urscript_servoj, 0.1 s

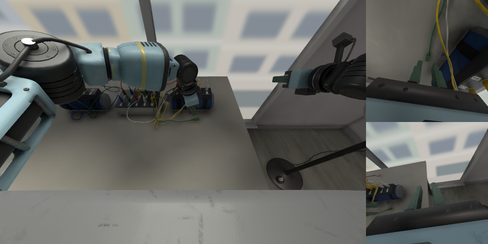R joints 140 76 -112 124 51 -52 -121, 564 -350 1043, 81 6 -58, 8 -100 0, 25. L joints 124 5 -112 73 108 -60 -16, 555 -47 887, 4 -21 -98, 98 18 0, 25. Torso joints 410. Base. Head 0 54. Camera 185 0 1306, 59 0 -81, 0 -100 0
servoj([2.4420, 1.3290, -1.9557, 2.1717, 0.8815, -0.8992, -2.1062]) # right
rq_move(198) # right
servoj([2.1723, 0.0809, -1.9592, 1.2812, 1.8846, -1.0474, -0.2862]) # left
rq_move(198) # left
set_torso([0.410])
set_base([0.000, 0.000, 0.0000])
set_head([-0.0009, 0.9442])

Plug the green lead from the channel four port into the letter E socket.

servoj([2.1652, 0.0847, -1.9573, 1.2811, 1.8819, -1.0389, -0.2900]) # left
